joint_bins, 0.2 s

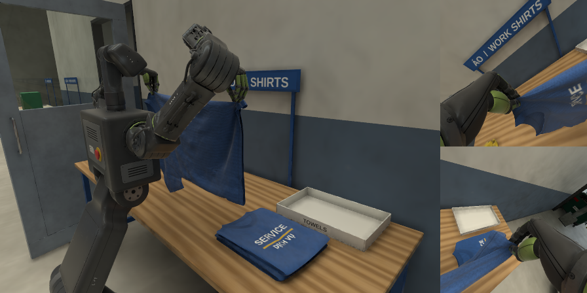R joints 169 52 -114 119 107 -115 102, 313 -284 542, 10 0 -99, 62 -78 7, 1, tips 12 42 123, 20 58 126, 4 58 126, -13 50 121, -28 52 109. L joints 123 71 -54 123 99 -111 53, 313 299 543, 19 -1 -98, -98 -1 -19, 0, tips 15 -37 126, 21 -51 126, 5 -51 127, -12 -47 122, -28 -49 109. Torso joints 473. Base. Camera -290 -934 619, 61 75 -26, 77 -64 -3

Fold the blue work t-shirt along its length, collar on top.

131 131 129 131 131 127 125 0 128 128 128 128 128 128 128 128 128 128 128 128 128 128 128 131 129 130 130 132 126 130 1 128 128 128 128 128 128 128 128 128 128 128 128 128 128 128 128 128 128 128
